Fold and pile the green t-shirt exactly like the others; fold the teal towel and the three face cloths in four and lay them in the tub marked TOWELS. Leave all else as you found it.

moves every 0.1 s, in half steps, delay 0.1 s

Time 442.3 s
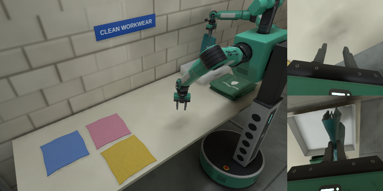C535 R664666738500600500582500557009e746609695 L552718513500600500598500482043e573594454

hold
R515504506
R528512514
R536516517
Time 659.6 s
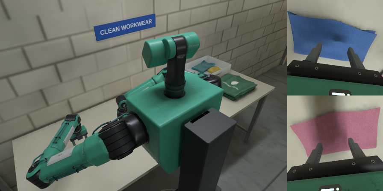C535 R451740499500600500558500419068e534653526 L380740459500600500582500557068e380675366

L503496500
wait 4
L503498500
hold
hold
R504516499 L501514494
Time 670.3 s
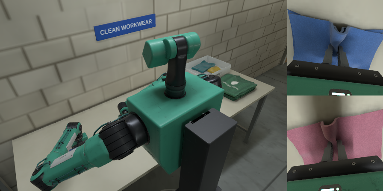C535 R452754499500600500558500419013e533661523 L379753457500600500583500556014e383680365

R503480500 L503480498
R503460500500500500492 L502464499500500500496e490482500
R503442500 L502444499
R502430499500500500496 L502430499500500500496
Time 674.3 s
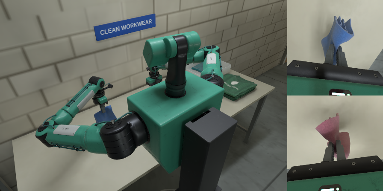C535 R507693532500600500581500558008e598624532 L420693486500600500558500419009e379655403

R498498497 L499500496
hold
hold
hold
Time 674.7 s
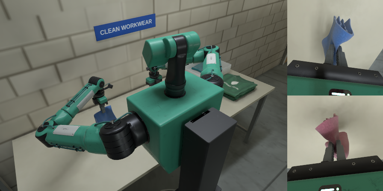C535 R507693532500600500581500558008e599624532 L420693486500600500559500419009e380655403

hold
hold
R498498494 L498498497
L496498495
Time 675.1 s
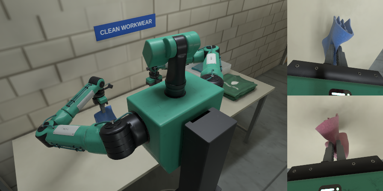C535 R507693532500600500581500558008e599624532 L420693486500600500559500419009e380655403

hold
hold
hold
hold
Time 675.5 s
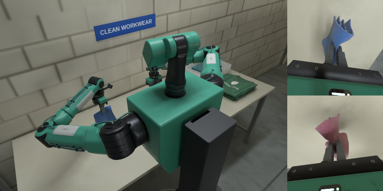C535 R507693532500600500581500558008e598624532 L420693485500600500559500419009e379655403

hold
hold
hold
hold
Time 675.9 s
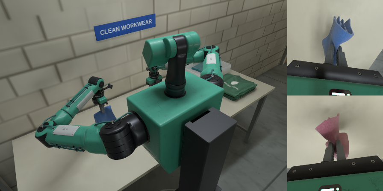C535 R507693532500600500581500558008e598624532 L420693485500600500559500419009e379655403

hold
hold
hold
B500497500
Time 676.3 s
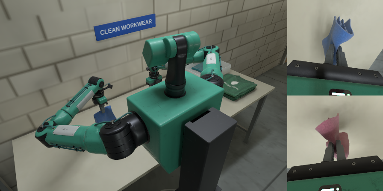C535 R507693532500600500581500558008e598624532 L420693485500600500559500419009e379655403

B501493500
B502488500
B503482500
B504477500
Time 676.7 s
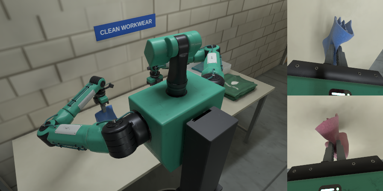C535 R509693534500600500581500558008e600624534 L422693488500600500559500419009e381655405

B505472500
L504498499 B505467500
B506462500
B507458500
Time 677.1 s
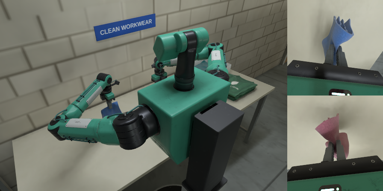C535 R520693545500600500581500558008e612624545 L433693498500600500559500419009e393655416

B507454500
L502500499500502500500 B508450500
L502498499 B509446499
B509443499
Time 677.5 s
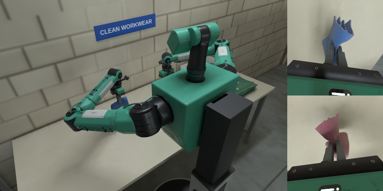C535 R533693558500600500581500558008e623624556 L446693511500600500558500419009e404655427

B509440500
B510436500
B511433500
B511432500
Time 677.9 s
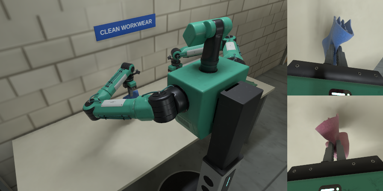C535 R553693577500600500582500558008e642624574 L466693530500600500558500419009e423655445

B511430500
B511428499
B512427500
B512425500
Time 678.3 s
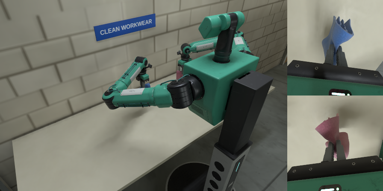C535 R575693599500600500582500558008e664624595 L488693552500600500558500419009e444655467

B512425500
B512426499
B512426499
B511427500
